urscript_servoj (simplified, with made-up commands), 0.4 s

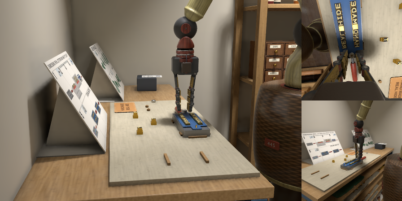R joints 33 4 40 107 0 29 -96, 399 -241 910, 0 0 -100, 89 -46 0, 25. Torso joints 240. Base. Camera 1088 714 1197, -48 -85 -22, -87 50 -1
servoj([0.5786, 0.0618, 0.6982, 1.8670, -0.0053, 0.5118, -1.6685])
rq_move(206)
set_torso([0.240])
set_base([0.000, 0.000, 0.0000])

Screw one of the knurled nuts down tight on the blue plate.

servoj([0.5794, 0.0625, 0.6961, 1.8703, -0.0061, 0.5099, -2.5878])
